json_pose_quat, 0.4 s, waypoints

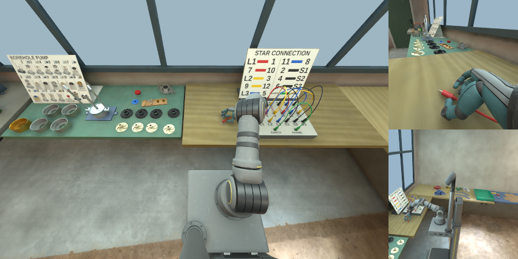R 498 -37 13, -43 47 -77, 74 67 0, 16, tips 14 19 91, 14 60 92, 5 37 62. Base. Head 0 57. Camera 10 158 664, 54 0 -84, 0 -100 0
{"arm": {"position": [0.498, -0.037, 0.013], "rotation": [0.308, -0.384, -0.859, -0.137], "gripper": 0.016, "thumb": [0.014, 0.019, 0.091], "index": [0.014, 0.060, 0.092], "middle": [0.005, 0.037, 0.062]}, "base": [0.000, 0.000, 0.000], "head": [-0.002, 0.999]}

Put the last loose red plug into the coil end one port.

{"arm": {"position": [0.497, -0.026, -0.004], "rotation": [0.335, -0.390, -0.843, -0.155], "gripper": 0.007, "thumb": [0.015, 0.024, 0.091], "index": [0.015, 0.051, 0.092]}, "head": [-0.003, 0.999]}
